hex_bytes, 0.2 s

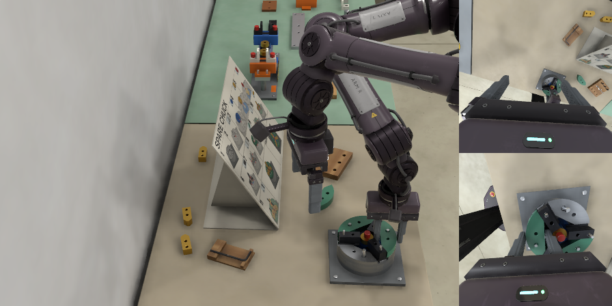R 309 1087 1076, 0 100 0, -100 0 10, 41. L 100 794 927, 0 100 0, -16 0 99, 110. Base. Camera 1161, -3 61 79, 100 5 0

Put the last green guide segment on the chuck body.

8017FF7BE800800800A10800800800800800800000800800800
